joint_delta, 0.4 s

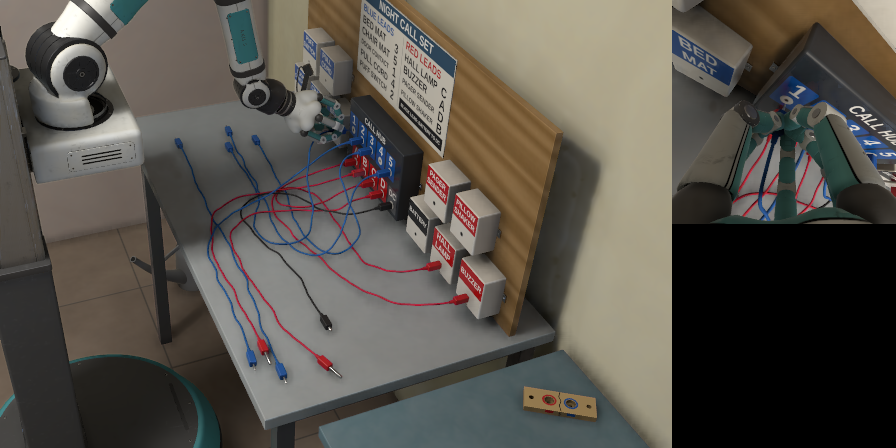R joints -15 47 121 17 -46 104, 663 104 144, 84 0 -55, -17 -95 -26, 4, tips 0 -8 141, 8 -3 140, 5 7 141, -3 13 144, -9 -12 143. Torso joints 791. Base. Camera -97 -1507 1201, 35 72 -60, 92 -40 5

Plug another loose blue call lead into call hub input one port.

R502503491498505500514t500518486i475508478m483477475r516471472l526520474 B500500500
